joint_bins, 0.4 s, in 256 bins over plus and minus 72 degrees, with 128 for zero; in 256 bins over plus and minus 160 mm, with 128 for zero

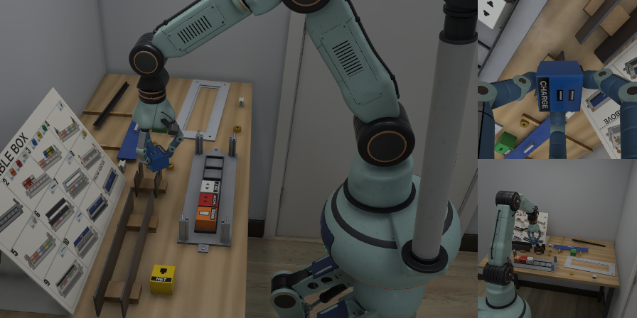R joints 3 18 99 1 53 -12, 472 -29 939, 0 0 -100, 99 14 0, 41, tips 0 -29 146, 28 17 146, -20 12 145. Torso joints 215. Base. Camera 281 896 1620, -1 -80 -59, -100 -3 6

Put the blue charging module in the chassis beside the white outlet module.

131 121 142 129 120 143 47 128 128 128 128 128 128 127 128 129 128 128 128 128
